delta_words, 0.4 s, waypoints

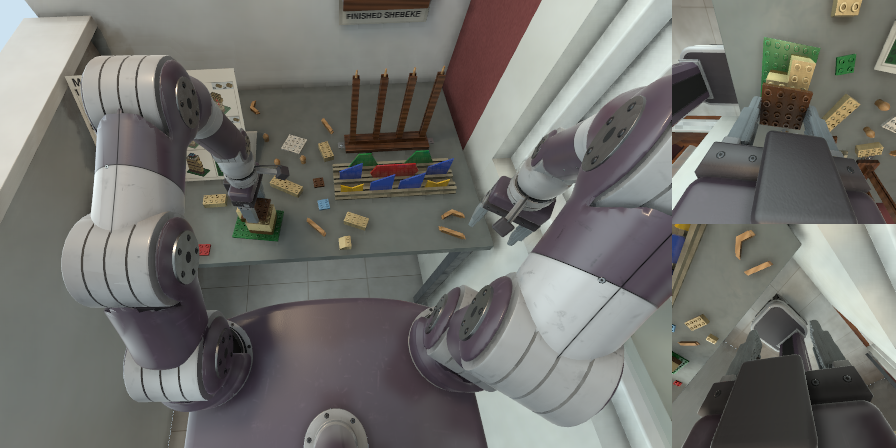R 321 570 295, 0 100 1, 85 0 -53, 71. L -205 687 417, 0 100 0, 11 0 99, 63. Base. Camera 789, 0 88 47, 100 0 0

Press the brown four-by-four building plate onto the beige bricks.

R right 0 tipaway 0 L right 4 down 6 near 1 tipaway 0 close 10 B500500500
